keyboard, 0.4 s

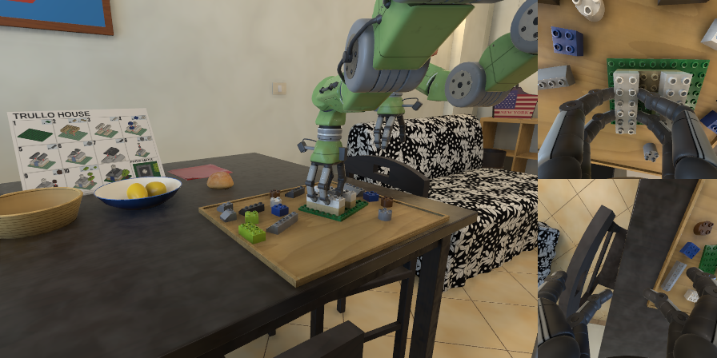R 388 151 999, 1 100 0, -65 0 -76, 126, tips 18 -88 138, 18 86 138, -18 31 146, -18 -31 146. L 146 252 762, -2 100 0, 66 1 75, 24, tips 18 18 145, 18 -22 145, -18 -22 145, -18 19 144. Base. Camera 303, 0 26 97, 100 1 0

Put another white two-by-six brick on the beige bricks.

R> a4 f2 s5 q5 thumb 0 -8 -5 index 0 7 -4 L> r5 x11 thumb 0 33 18 index 0 -47 29 middle 0 -46 29 ring 0 44 28
